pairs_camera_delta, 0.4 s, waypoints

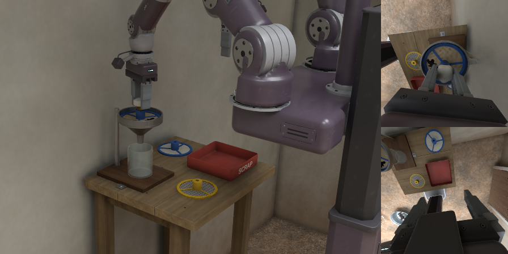R 134 -236 1671, -4 93 36, 57 -28 78, 94. L -144 -71 1594, -4 93 35, -61 -30 73, 36. Base. Camera 746, 4 -93 -36

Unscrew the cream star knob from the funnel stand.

R: position x=+0 y=+0 z=-1 rotation rx=+0.1 ry=+0.0 rz=+0.0 | L: position x=+0 y=-2 z=-2 rotation rx=+2.6 ry=-52.4 rz=-19.8 grip=-10 | base forward=+0 left=+0 turn_left=+0.0
